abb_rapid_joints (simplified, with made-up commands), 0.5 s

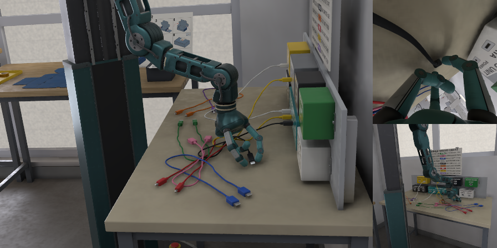R joints -34 8 67 0 -75 33, 445 183 11, 65 1 -76, 76 2 65, 37, tips 0 30 106, 22 13 153, -22 13 152. Torso joints 834. Base. Camera 1424 -544 554, -83 46 -33, 51 86 -7
MoveAbsJ [-34.0,7.9,66.8,-0.2,-74.5,33.0], v10, fine, tool0;
g_MoveTo 37.5;
Set_thumb [0.0,29.5,106.3];
Set_index [22.4,12.9,152.5];
Set_middle [-22.3,12.9,151.9];
Set_torso [834.1];
Set_base [0.0,0.0,0.0];

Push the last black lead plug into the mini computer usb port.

MoveAbsJ [-39.5,11.4,62.5,0.2,-73.7,54.5], v50, fine, tool0;
g_MoveTo 36.6;
Set_thumb [0.0,29.4,106.4];
Set_index [22.1,12.7,152.2];
Set_middle [-22.4,12.5,151.9];
